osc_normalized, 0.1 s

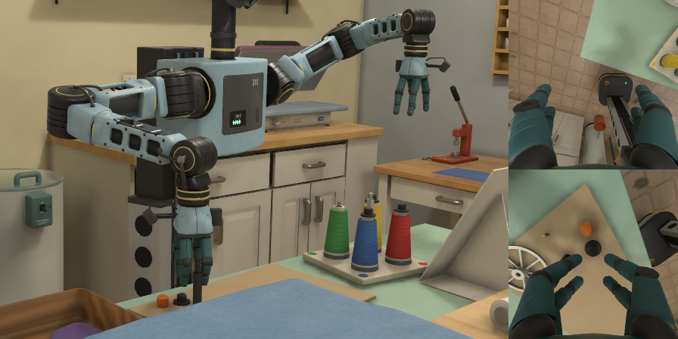R 315 -515 63, 0 0 -100, -70 72 0, 29, tips 19 -23 131, 19 23 131, -19 22 131, -19 -23 131. L 449 298 316, 0 0 -100, 0 -100 0, 112, tips 19 66 131, 19 -66 131, -19 -66 131, -19 66 131. Base. Camera 1075 -1655 524, -48 86 -19, 87 49 3

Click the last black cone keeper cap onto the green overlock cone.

[0.001, 0.000, -0.055, 0.000, 0.000, 0.000, 0.46, 0.000, 0.000, 0.000, 0.000, 0.000, 0.000, 0.000, 0.000, 0.000, 0.000, 0.000, 0.000, 0.000, 0.000, 0.000, 0.000, 0.000, 0.000, -1.00, 0.000, 0.000, 0.000, 0.000, 0.000, 0.000, 0.000, 0.000, 0.000, 0.000, 0.000, 0.000, 0.000, 0.000, 0.000]
